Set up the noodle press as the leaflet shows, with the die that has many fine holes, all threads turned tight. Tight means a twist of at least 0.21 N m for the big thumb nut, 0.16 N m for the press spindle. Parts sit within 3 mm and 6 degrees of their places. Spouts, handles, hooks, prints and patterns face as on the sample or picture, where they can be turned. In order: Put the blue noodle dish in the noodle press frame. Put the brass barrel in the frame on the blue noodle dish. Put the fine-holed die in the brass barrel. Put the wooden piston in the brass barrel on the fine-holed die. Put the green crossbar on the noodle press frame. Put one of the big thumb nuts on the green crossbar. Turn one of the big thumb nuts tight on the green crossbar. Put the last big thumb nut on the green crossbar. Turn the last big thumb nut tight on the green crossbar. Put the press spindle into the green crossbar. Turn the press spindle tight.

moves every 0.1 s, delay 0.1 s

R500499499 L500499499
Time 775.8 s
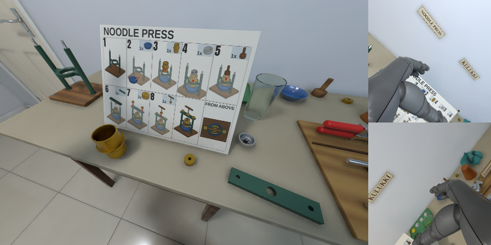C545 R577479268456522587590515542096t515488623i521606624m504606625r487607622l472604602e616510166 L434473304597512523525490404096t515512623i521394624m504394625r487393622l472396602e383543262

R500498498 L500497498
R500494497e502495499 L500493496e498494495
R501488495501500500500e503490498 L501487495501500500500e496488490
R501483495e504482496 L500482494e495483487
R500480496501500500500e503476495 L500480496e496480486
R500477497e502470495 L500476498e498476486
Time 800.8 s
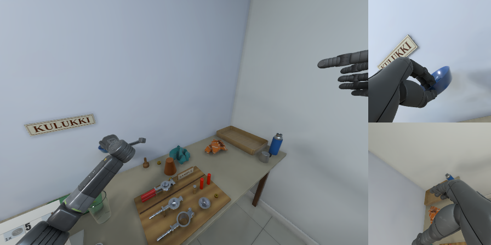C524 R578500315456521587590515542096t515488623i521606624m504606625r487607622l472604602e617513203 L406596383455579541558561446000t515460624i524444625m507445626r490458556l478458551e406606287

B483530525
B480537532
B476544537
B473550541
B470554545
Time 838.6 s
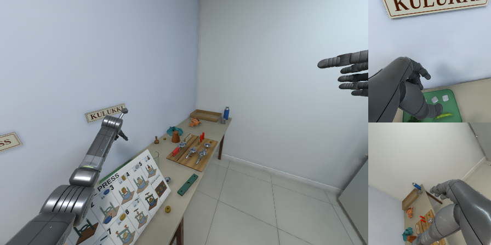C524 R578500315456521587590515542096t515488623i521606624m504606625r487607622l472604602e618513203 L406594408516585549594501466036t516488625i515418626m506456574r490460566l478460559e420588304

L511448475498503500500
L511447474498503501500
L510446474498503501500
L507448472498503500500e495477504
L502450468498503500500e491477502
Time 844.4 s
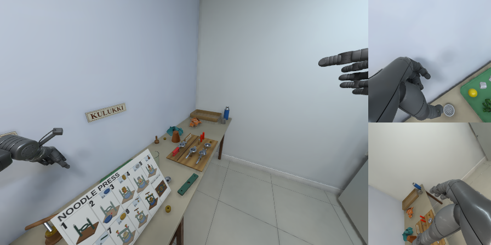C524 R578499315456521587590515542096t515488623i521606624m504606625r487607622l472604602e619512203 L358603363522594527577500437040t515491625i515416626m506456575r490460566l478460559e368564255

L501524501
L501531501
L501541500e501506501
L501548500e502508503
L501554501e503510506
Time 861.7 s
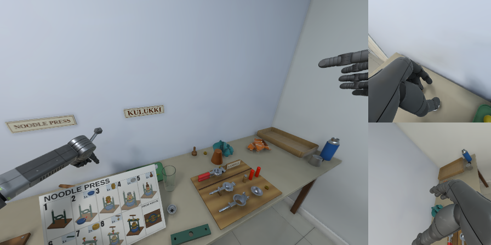C524 R578500315456521587590515542096t515488623i521606624m504606625r487607622l472604602e616513202 L379614377508591540598500480018t515476624i515430626m506457574r490460566l478461560e376571273

B547439479
B547440479
B547440479
B546442480
B544443481
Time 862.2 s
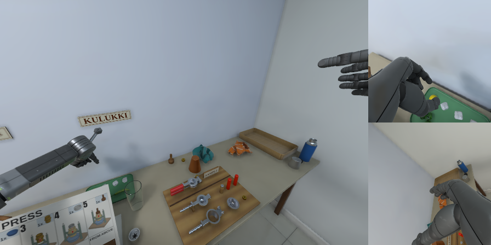C524 R578500315456521587590515542096t515488623i521606624m504606625r487607622l472604602e616513201 L379614377508591540598500480018t515476624i515430626m506457574r490460566l478461560e375571273

B542446482
B540449483
B538453483
B535456484
B532460486
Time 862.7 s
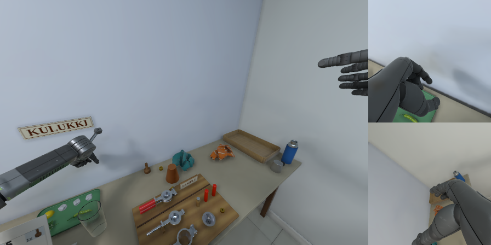C524 R578500315456521587590515542096t515488623i521606624m504606625r487607622l472604602e616513202 L379614377507592540598500481018t515476624i515430626m506457574r490460566l478461560e376571273

B528464488
B524469490
B520474491
B516480493
B512486495
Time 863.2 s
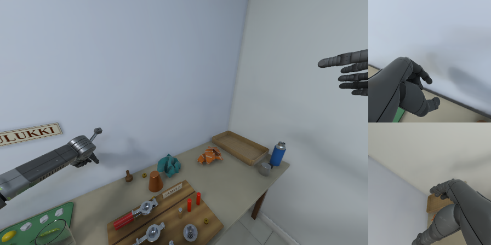C524 R578500315456521587590515542096t515488623i521606624m504606625r487607622l472604602e617513202 L379613377507592540598501481018t515476624i515430626m506457574r490460566l478461560e377571275

B508491497
hold
hold
hold
hold
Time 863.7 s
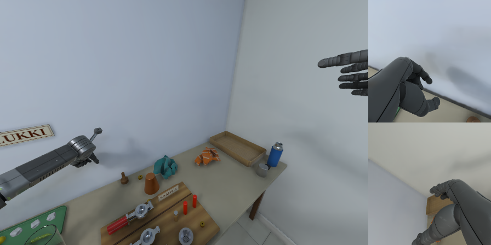C524 R578500315456521587590515542096t515488623i521606624m504606625r487607622l472604602e618513203 L379614377508591540598500481018t515476624i515430626m506457574r490460566l478461560e379571276

hold
hold
hold
hold
hold
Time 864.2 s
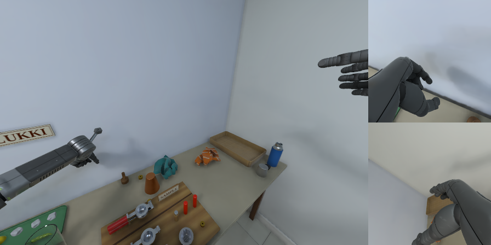C524 R578500315456521587590515542096t515488623i521606624m504606625r487607622l472604602e618513203 L379614377508591540598500480018t515476624i515430626m506457574r490460566l478461560e379571276

L501499500
L506500503501500500500
L512501506502499500500
L519503510503499499500
L525504513504498499500
L533507517506498499500
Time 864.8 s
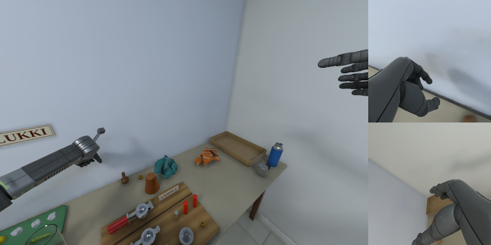C524 R578500315456521587590515542096t515488623i521606624m504606625r487607622l472604602e619513203 L383614379508590542598500481018t515476624i515430626m506457574r490460566l478461560e381572279

L538511519507497499500
L536521518508497499500
L532531516508497499500e520516517
L520538510506497499500
L509539504505498499500
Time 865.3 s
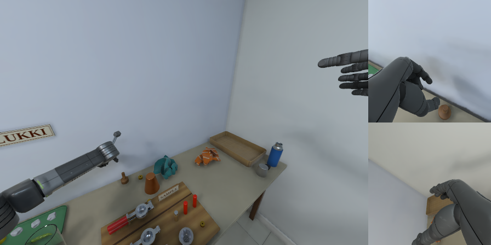C524 R578500315456521587590515542096t515488623i521606624m504606625r487607622l472604602e618513203 L399623388507585553599500486018t515476624i515430626m506457574r490460566l478461560e389578287

L501536500504498499500
L500528499503499500500
L500519500502499500500
L500513500
L500506500
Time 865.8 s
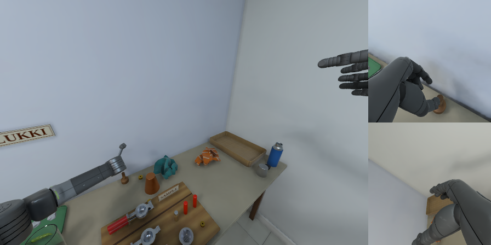C524 R578500315456521587590515542096t515488623i521606624m504606625r487607622l472604602e618513203 L402638389506581558599500489018t515476624i515430626m506457574r490460566l478461560e393586288

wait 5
L499499500
hold
hold
L500499500
hold
hold
L500505502
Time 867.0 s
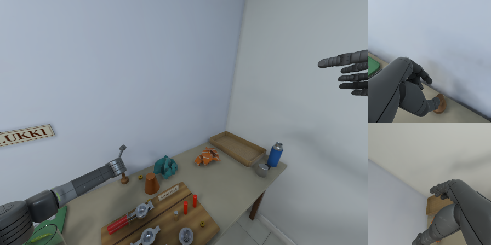C524 R578500315456521587590515542096t515488623i521606624m504606625r487607622l472604602e618513203 L401640389506581558599500489018t515476624i515430626m506457574r490460566l478461560e393587288

L501511505
L502520508
L502524510e514508508
L501525510e516509509
L501520509501500500500e514507507
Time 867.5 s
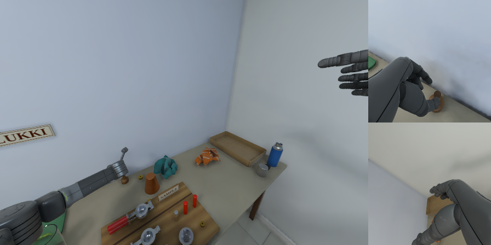C524 R578500315456521587590515542096t515488623i521606624m504606625r487607622l472604602e618513203 L402647392506581558599500489018t515476624i515430626m506457574r490460566l478461560e397590290

L501515506
L500509504
hold
hold
hold
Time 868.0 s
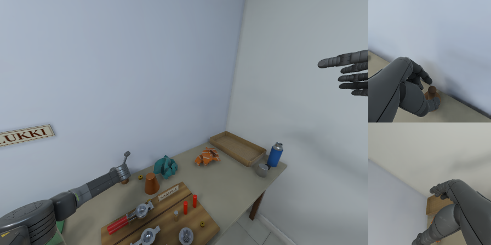C524 R578500315456521587590515542096t515488623i521606624m504606625r487607622l472604602e618513203 L402654395506581559599500489018t515476624i515430626m506457574r490460566l478461560e402593292

L500499500t500495500i500506499
hold
Li500506500
Lt500497500i500504500
Lt499497500i500504500
Lt500497500i501505500
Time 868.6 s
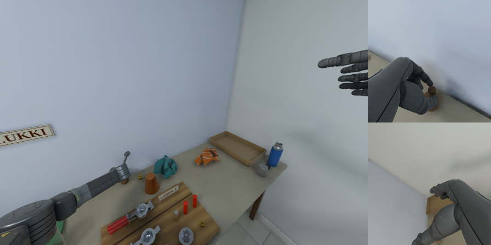C524 R578500315456521587590515542096t515488623i521606624m504606625r487607622l472604602e618513203 L402654395506581559599500489010t515471624i515436625m506457574r490460566l478461560e402593292

Lt500496500
Lt500499500i500499500
Lt500497499i500504499
Lt501493498i501509497m500500498r500500498l501500498
Lt501490497i502512496m500500497r500500497
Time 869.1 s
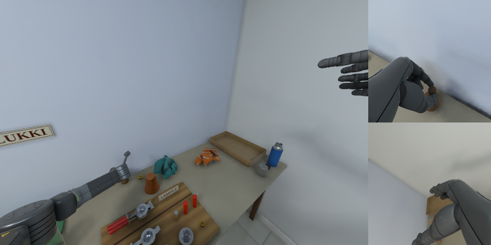C524 R578500315456521587590515542096t515488623i521606624m504606625r487607622l472604602e618513203 L402654395506581559599500489006t515469624i516438626m506457574r490460566l478461560e402592292

Lt501490497m500500497l501500497
Lt501489497m500500497r500500497
L500497500m500500497r500500497l501500497
L500493500m500500497r500500497
L500487500t501489497m500500497r500500497l500500498
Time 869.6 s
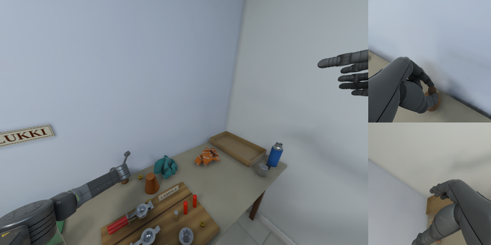C524 R578500315456521587590515542096t515488623i521606624m504606625r487607622l472604602e618513203 L402654395506581559599500489005t515468624i516441625m506456569r490460562l479461556e402592292

L500481500m500500497r500500497l500500498
L500474500
L499466497m500500497r500499498l500499498
L497458494
L494453489e478478491
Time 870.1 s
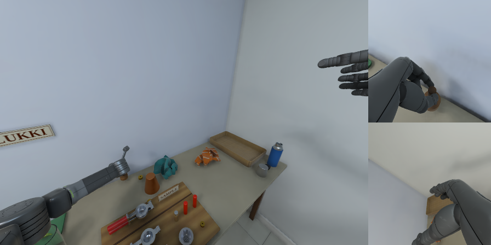C524 R578500315456521587590515542096t515488623i521606624m504606625r487607622l472604602e618513203 L402644395506581559599500489005t515468624i516441625m507456565r491460558l479460553e398589291

L492450484t502489497m500499499r499499499l500499499e475476487
L490449479500499500500e474477483
L489450477e476479482
L489451477i501510497m500499499r500498499l500499499
L488451477
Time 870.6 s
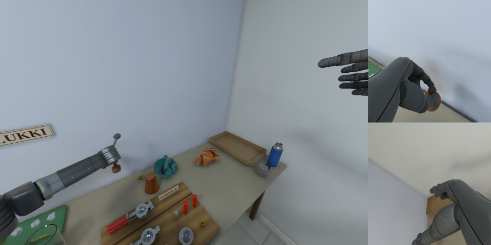C524 R578500315456521587590515542096t515488623i521606624m504606625r487607622l472604602e618513203 L398619387506581559599500490005t515468624i516441625m507455563r490459556l478459551e387578285

L489453477
L491458480499499500500
L492465483
L494472487
L495481491
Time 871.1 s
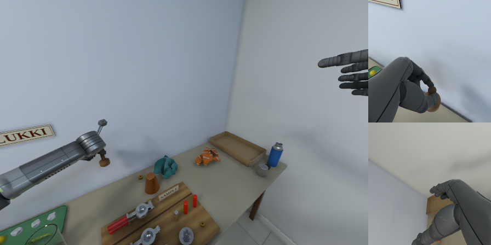C524 R578499315456521587590515542096t515488623i521606624m504606625r487607622l472604602e618513203 L393598376505581559600500491006t515468624i516440625m507455562r490457556l478458550e379570277

L499490496
hold
hold
hold
hold
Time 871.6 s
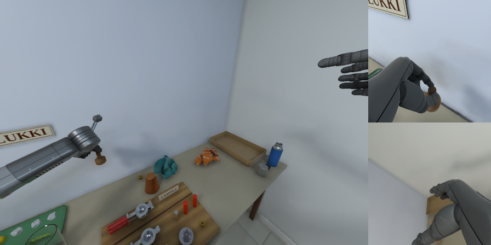C524 R578500315456521587590515542096t515488623i521606624m504606625r487607622l472604602e618513203 L392593373505581558600500491006t515468624i516440625m507455562r490457556l478458550e378569275

hold
hold
L501500501
Le499497499
hold
hold
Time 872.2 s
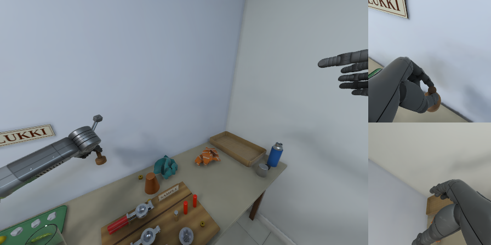C524 R578499315456521587590515542096t515488623i521606624m504606625r487607622l472604602e618513203 L392593374505581558600500491006t515468624i516440625m507455562r490457556l478458550e378568275

hold
hold
B498504504
B494512511
B489521520
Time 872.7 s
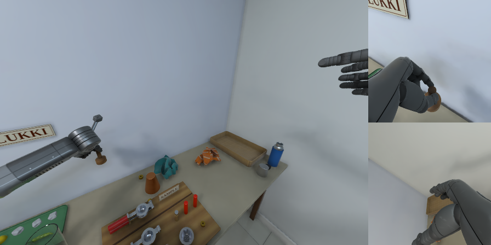C524 R578500315456521587590515542096t515488623i521606624m504606625r487607622l472604602e618512202 L392593373505581558600500491006t515468624i516440625m507455562r490457556l478458550e377568276

B485529528
B480537535
B476544541
B472551547
B470555552
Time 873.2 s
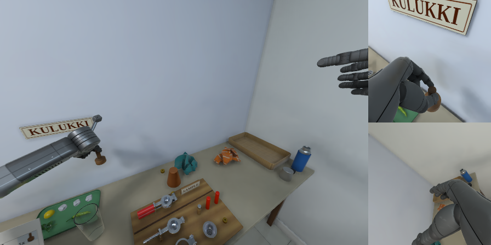C524 R577500315456521587590515542096t515488623i521606624m504606625r487607622l472604602e620512202 L392593373505581558600500491006t516468624i516440625m507455562r490457556l478458550e380568278

B467559557
B465561560
B465562560
B465563561
B465562560
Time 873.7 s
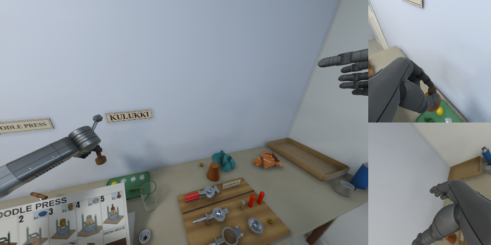C524 R578499315456521587590515542096t515488623i521606624m504606625r487607622l472604602e622512202 L392593374505581558600500491006t516468624i516440625m507455562r490457556l478458550e382568279

B466560558
B468557554
B471553551
B474547545
B477541539
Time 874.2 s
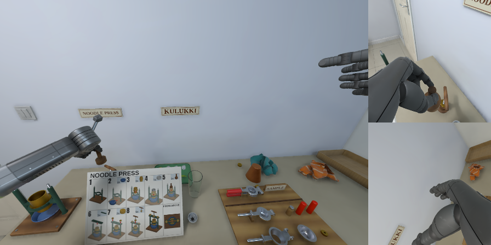C524 R578499315456521587590515542096t515488623i521606624m504606625r487607622l472604602e622513203 L393593374506581559600500491006t515468624i516440625m507455562r490457556l478458550e382568279

B481535533
B486527526
B491518518
B495509509
hold
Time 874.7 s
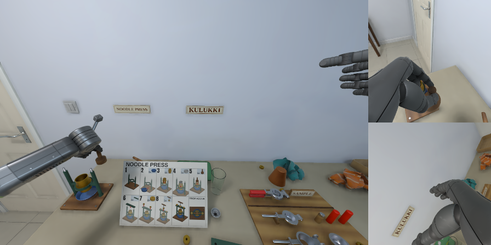C524 R578499315456521587590515542096t515488623i521606624m504606625r487607622l472604602e621513204 L393593374506581559600500491006t515468624i516440625m507455562r490457556l478458550e380568277

hold
hold
hold
hold
hold
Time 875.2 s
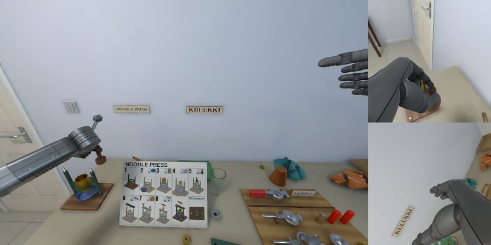C524 R578499315456521587590515542096t515488623i521606624m504606625r487607622l472604602e618512203 L392593374505581558600500491006t516468624i516440625m507455562r490457556l478458550e377568275

Lt500489497
hold
hold
L495498500
L487498498500499500500
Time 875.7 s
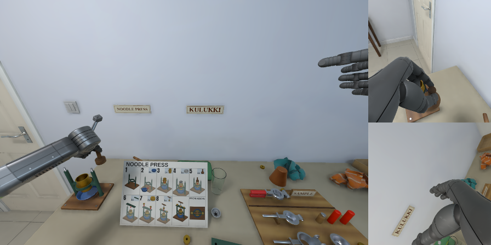C524 R578499315456521587590515542096t515488623i521606624m504606625r487607622l472604602e618512203 L392593374505581558600500491005t515468624i516440625m507455562r490457556l478458550e378568275

L477497496
L470497496500499500500
L462496495500498500500
L457498494500498500500
L453507493500497500500
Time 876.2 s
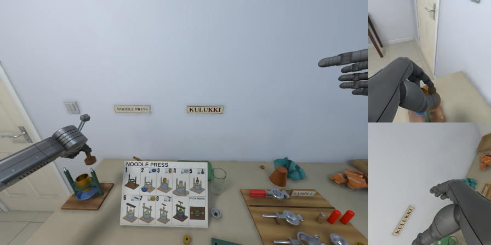C524 R578499315456521587590515542096t515488623i521606624m504606625r487607622l472604602e619513203 L378592372504581558600500493005t515468624i516440625m507455562r490457556l478458550e375567270

L456518493500497500500
L470531495500497500500
L486537498e498506495
L498536501e500505499
L501529501500499501500
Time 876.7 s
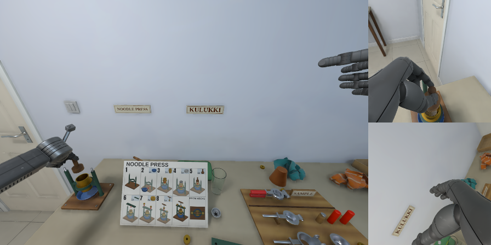C524 R578499315456521587590515542096t515488623i521606624m504606625r487607622l472604602e619513203 L363605369502581559600500497005t514468624i516440625m507455562r490457556l478458550e372569263

L502520501
L501513500500499500500
L501506500
hold
Lt502489497
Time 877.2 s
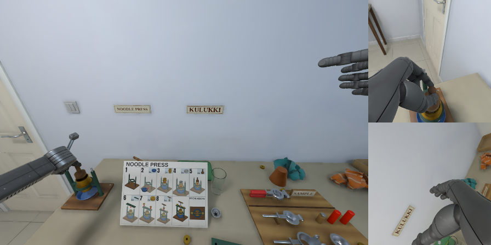C524 R578499315456521587590515542096t515488623i521606624m504606625r487607622l472604602e619513203 L363613369501581559600500498005t514468624i516440625m507455562r490457556l478458550e372571263

hold
hold
L500502501
L499505501
L499512501
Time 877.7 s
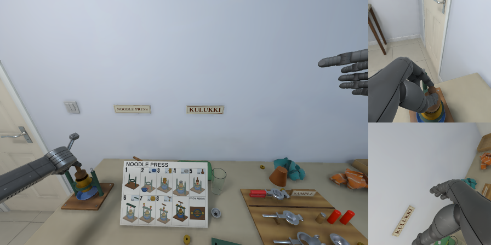C524 R578499315456521587590515542096t515488623i521606624m504606625r487607622l472604602e619513203 L363613369501581559600500498005t515468624i516440625m507455562r490457556l478458550e372571263

L499517501
L500521501
L501521500
L501521500
L501521500
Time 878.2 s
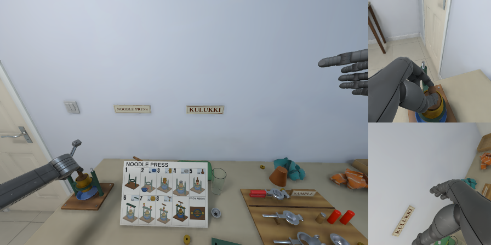C524 R578499315456521587590515542096t515488623i521606624m504606625r487607622l472604602e619513203 L362622369501581559600500498005t515468624i516440625m507455562r490457556l478458550e372574264

L501520501
L501519500
L500513500
L500507500
hold
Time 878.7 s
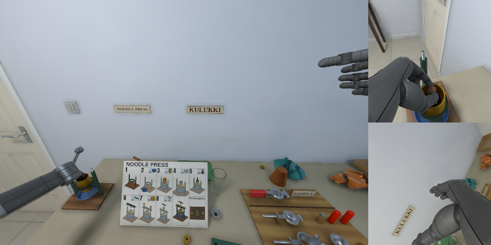C524 R578499315456521587590515542096t515488623i521606624m504606625r487607622l472604602e618513203 L362631369501581559600500498005t516467624i516440625m507455562r490457556l478458550e373577265

hold
L503504502
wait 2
Lt500496499i501506499
L503502501t500501500i500501500
Li500499500
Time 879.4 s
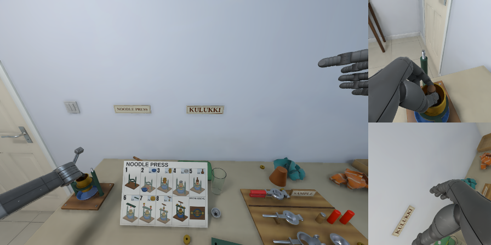C524 R578499315456521587590515542096t515488623i521606624m504606625r487607622l472604602e618513203 L362631369501581559600500498005t516467624i516439626m507455562r490457556l478458550e373577265

Lt500502500i500499499
L501498501t500502500i500497500
L500496501t500503500
Lt500506500i500493500m500501504r500502504l500501503
L500498500i499495500m500500505r500501504
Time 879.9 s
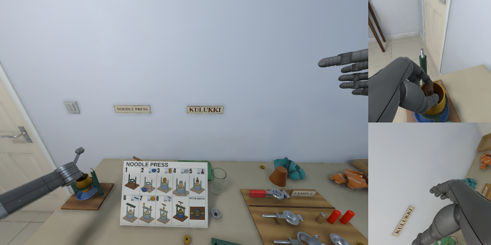C524 R578499315456521587590515542096t515488623i521606624m504606625r487607622l472604602e619513203 L362631369501581559600500498009t516470624i516436626m507455562r490457556l478458550e374577265

Lt499504501i499496500m500500506r500502507l501502506
Lm500500506l500501503
Lt499501500m500500504r500500504l501502503
L501498499r500500502l501501503
L501495497m500500502r500500502
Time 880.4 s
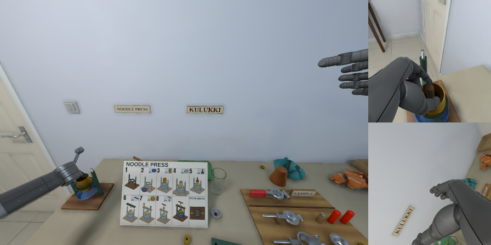C524 R578499315456521587590515542096t515488623i521606624m504606625r487607622l472604602e619513203 L362631369501581559600500498017t515475625i515431626m507455571r490459563l478460556e373577265

L501494496
Lr500500501l500500501
Lm499501501
hold
Lm500501501
Lt500498500i500504500m500500501
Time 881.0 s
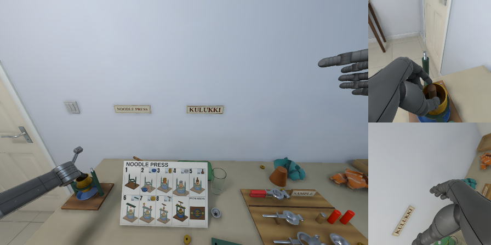C524 R578499315456521587590515542096t515488623i521606624m504606625r487607622l472604602e619513203 L362630368501581559600500498017t515475624i515431626m506456573r490459566l479461559e373576264

Lt500496500i500506500
Lt500496500i500506500
Lt500496500i501507499
Lt500496500i501507499
Li501506500
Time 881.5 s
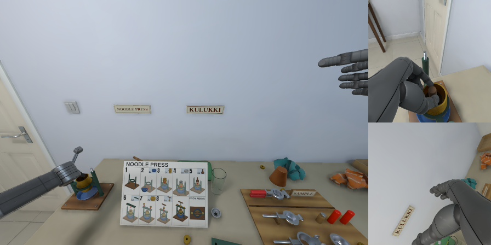C524 R578499315456521587590515542096t515488623i521606624m504606625r487607622l472604602e619513203 L362630368501581559600500498008t515471624i516439625m506456574r490459566l479461559e373576264

Lt500501500i499500500
Lt501487496i502512495m500500499r500500499l500499499
Lt503473490i505525488m500500497r500500497l500500498
Lt504464483i507533482l501500497
L500499501m500500497r500500497l501499497
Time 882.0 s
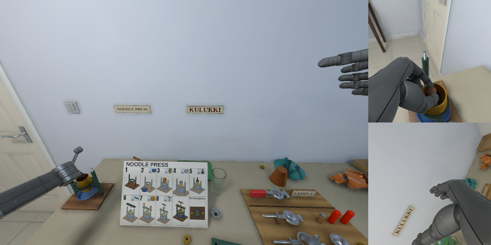C524 R578499315456521587590515542096t515488623i521606624m504606625r487607622l472604602e619513203 L362630368501581559600500498004t515468624i516442625m506456572r490459564l479461558e373576264

L500497501m500500497r500500497l501499497
L500496500i507533482m500500497r500500497
L499497500m500500497r500500497l500500498
L498499499
Lt505467484m500500497r500499497l500500498
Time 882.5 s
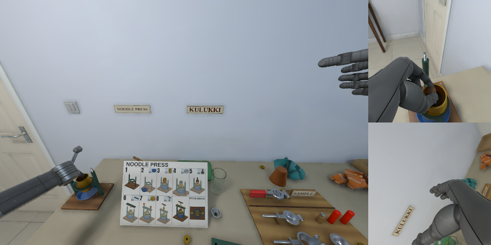C524 R578499315456521587590515542096t515488623i521606624m504606625r487607622l472604602e619513203 L362629368501581559600500498003t515467623i516441625m506456568r490459559l479460554e373576263

hold
hold
L499499503496500499500i507534481m500500497r499499499l500499499
L498498506492501498500
L499499506
L499501503497501500500
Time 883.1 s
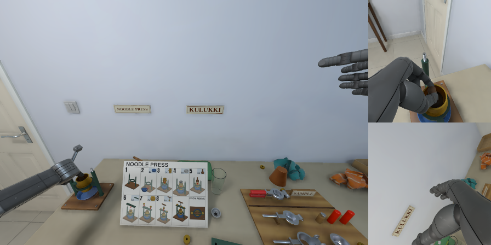C524 R578499315456521587590515542096t515488623i521606624m504606625r487607622l472604602e619513203 L361629369503584555600498498003t516467623i516441625m506456564r490458557l479459552e373576265

L501503501499505501500e498495497
L501503500500511501500
L501503500501514500500
L502504500501513500500
L503504501500503500500
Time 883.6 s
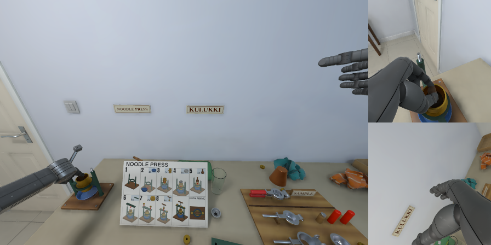C524 R578499315456521587590515542096t515488623i521606624m504606625r487607622l472604602e618512203 L361630369509585552599498486003t516467623i516441625m506456563r490458557l478459551e372574264

L504504502499492500500
L505505503499483500500
L506505503498481501500
L506505502498482501500t502468485m500499500r500499499l500499499
L505505502498487502500
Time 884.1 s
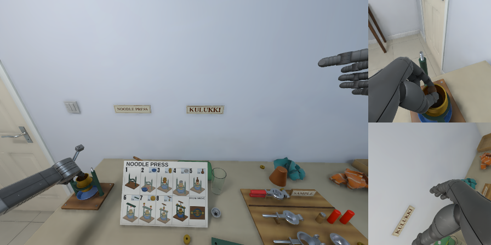C524 R578499315456521587590515542096t515488623i521606624m504606625r487607622l472604602e618512204 L361630370502585553600499498003t517466623i516441625m506456563r490458557l478459551e374576267

L503506501498498502500
L502506502499508502500
L501507501499509501500
hold
hold
